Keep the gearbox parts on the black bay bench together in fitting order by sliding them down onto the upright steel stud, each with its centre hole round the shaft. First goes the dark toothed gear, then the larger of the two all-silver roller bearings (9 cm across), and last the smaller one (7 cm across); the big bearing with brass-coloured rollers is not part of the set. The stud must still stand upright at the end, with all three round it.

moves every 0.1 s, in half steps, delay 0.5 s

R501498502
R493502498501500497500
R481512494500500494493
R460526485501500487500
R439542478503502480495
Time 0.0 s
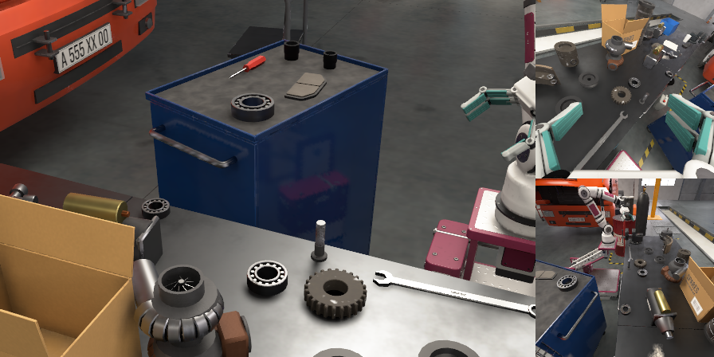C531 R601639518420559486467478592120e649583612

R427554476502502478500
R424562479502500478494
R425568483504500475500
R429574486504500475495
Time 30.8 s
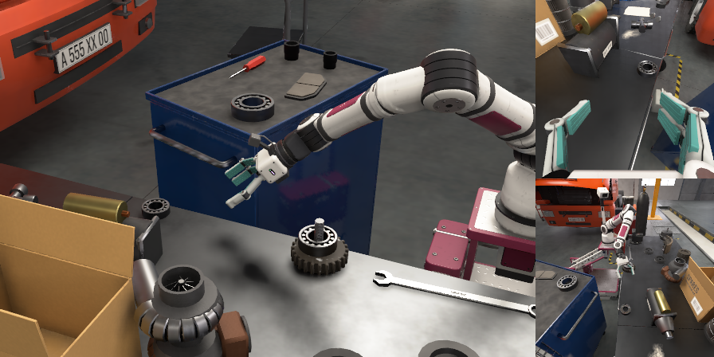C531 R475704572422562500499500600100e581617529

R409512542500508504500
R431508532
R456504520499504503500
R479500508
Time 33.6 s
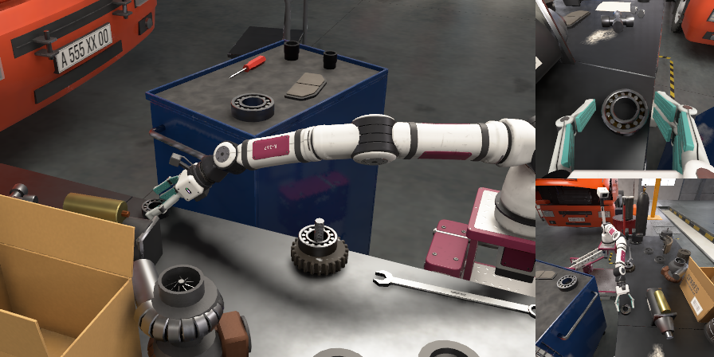C531 R429727591421560509511500599078e557663560

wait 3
R502484499
R502468499
R504440500
R511418500
R524404491
R542404482
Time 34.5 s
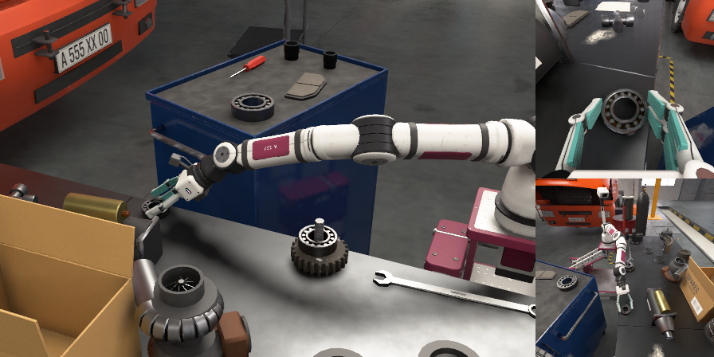C531 R429727591421561509511500599070e557663560

R563416475500496500500
R582436468500492500500
R592462462500492500500
R599480457500492500500
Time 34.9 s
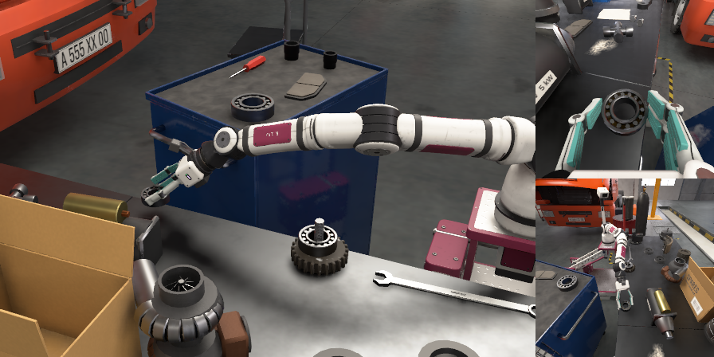C531 R430715590421561509511500599070e558656558

R601492456499492498500e550438445
R602496458499492498500
R601496456500492500500
R604496457500492500500
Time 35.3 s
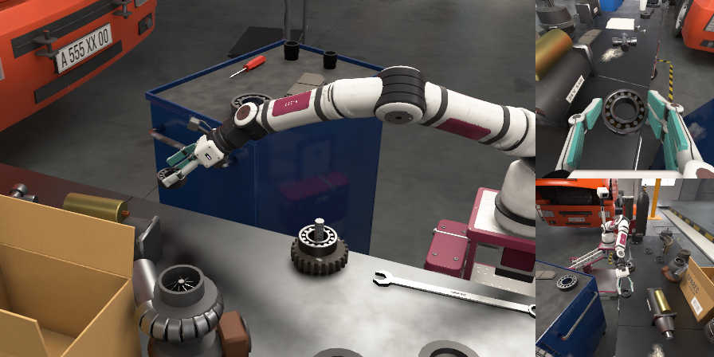C531 R444700584420560506508500600070e566632549

R602498458499492498500
R600496459499492498500
R600496459500492500500
R602496458500492500500
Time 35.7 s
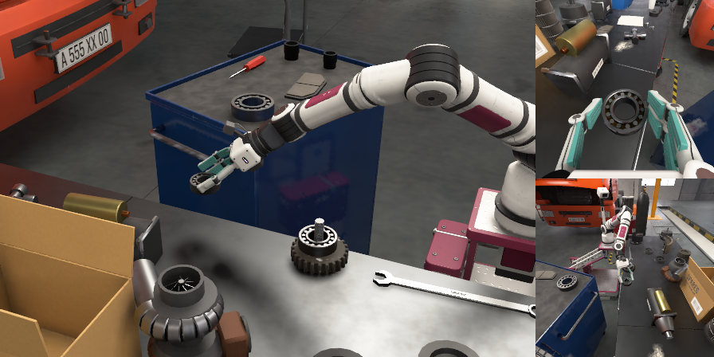C531 R466698575420560501502500600070e577617537

R601498456500492500500
R599498457500492500500
R602498458500492500500
R598496459500492500500
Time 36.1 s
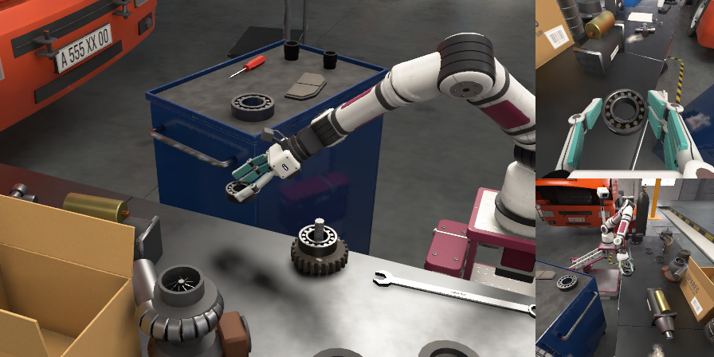C531 R487698566420560497496500600070e589608527

R592496462500494500500
R583496465500494500500
R561496475500494500500
R538496486
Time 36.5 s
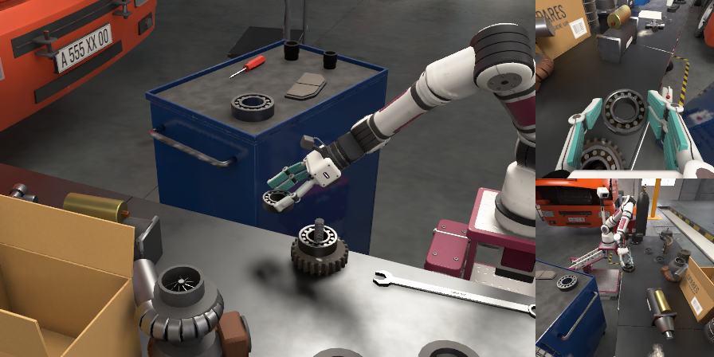C531 R509698557420560492490500600070e602601520

R517496494
hold
R501496502
hold
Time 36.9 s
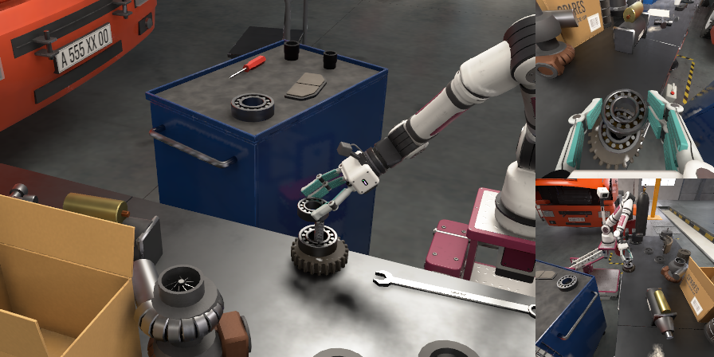C531 R528698549421560489486500599070e615596515

hold
hold
hold
R497502499
R493512498
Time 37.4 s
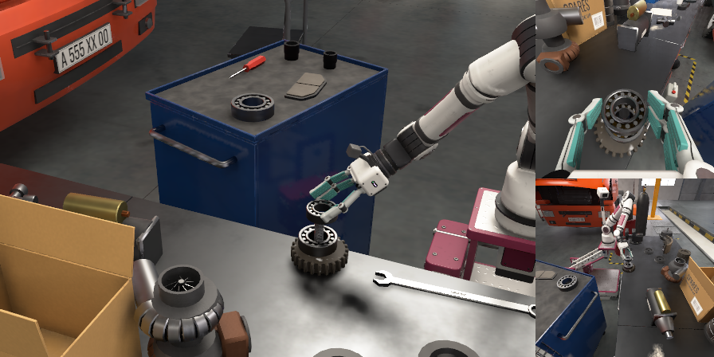C531 R531699548421560488485500599070e618595514

R494526500
R501536502
R503540501
R503536501
R503528501
R503518501
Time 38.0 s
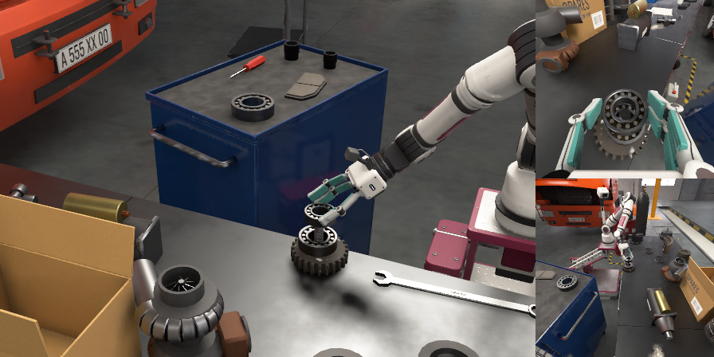C531 R529701548421560488485500599070e616597513

R503508501
R503502501500500500518
hold
R501500502
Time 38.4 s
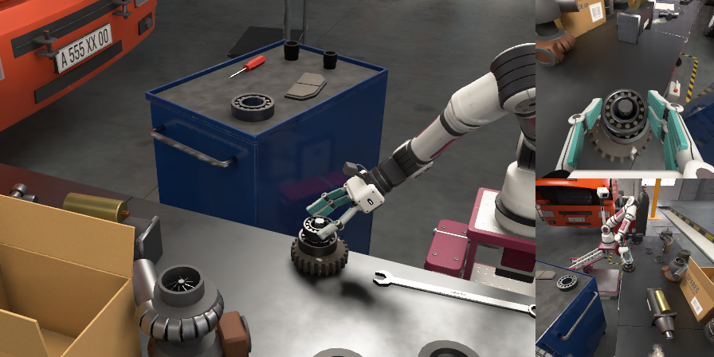C531 R529710548421560488485500599070e609606507

hold
hold
hold
R503482501
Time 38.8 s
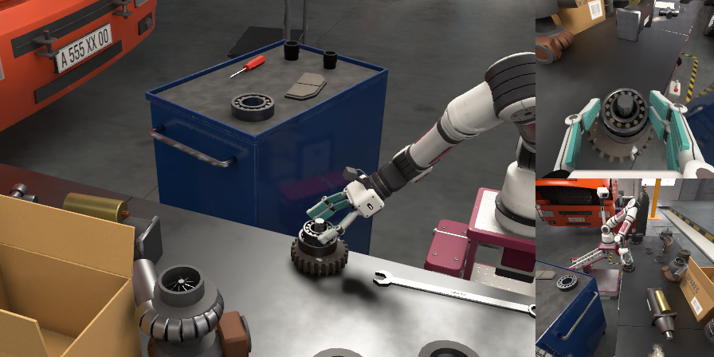C531 R530713548421560488485500599085e607609506

R503462501500500500503
R509434501500500500503
R517414505500500500505
R527404505
R532410505500500500507
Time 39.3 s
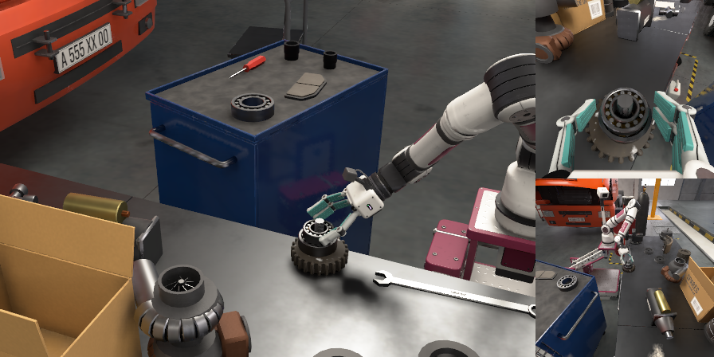C531 R529713548421560488485500599088e607610505

R528434507
R518458504
R507478502
hold
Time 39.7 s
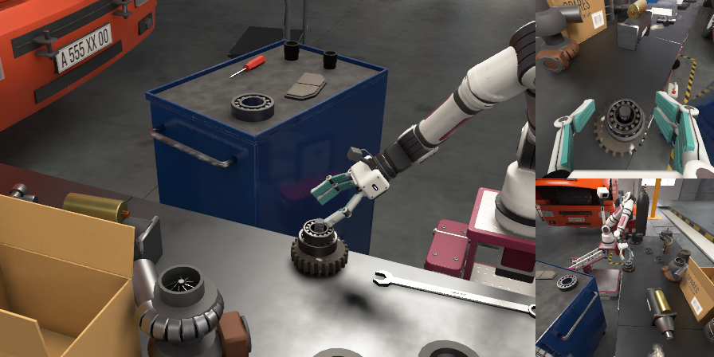C531 R532698548421560488485500599091e617597512

R501498502
hold
hold
hold
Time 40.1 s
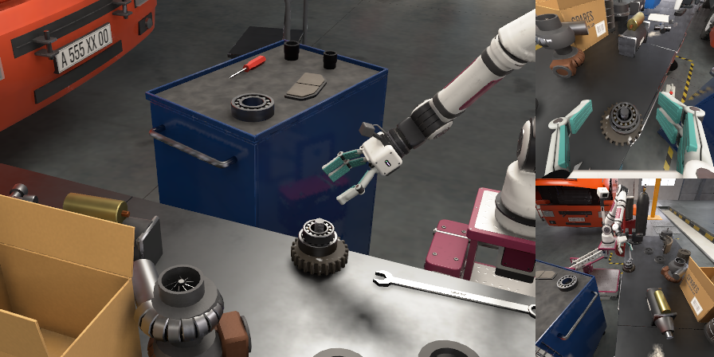C531 R537685549421560488485500599098e634583526

hold
hold
hold
hold
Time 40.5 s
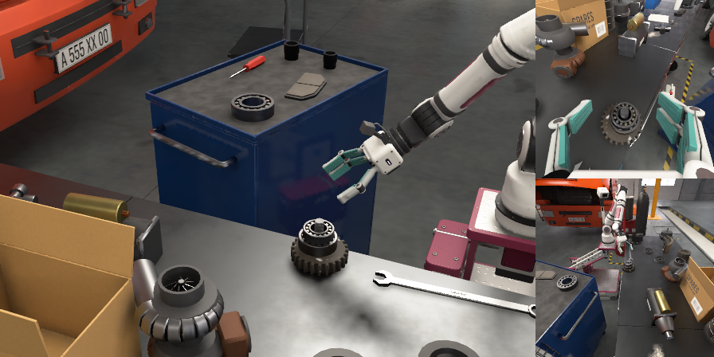C531 R537685549421560488485499599098e635582527

hold
hold
hold
hold
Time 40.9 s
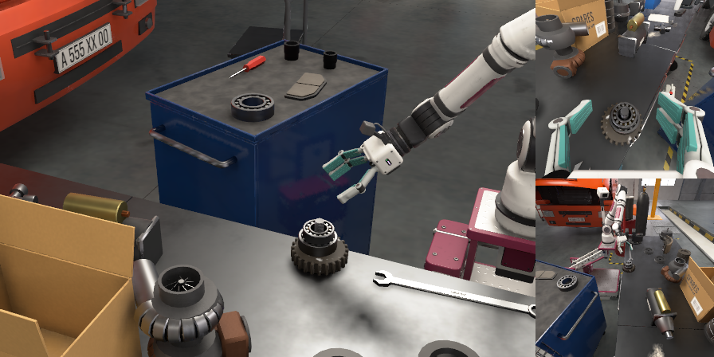C531 R537685549421560488485499599098e635582527

hold
hold
hold
hold
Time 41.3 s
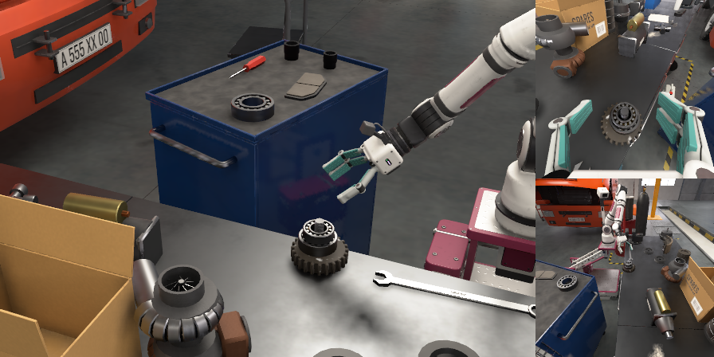C531 R537685549421560488485499599098e635582527

done
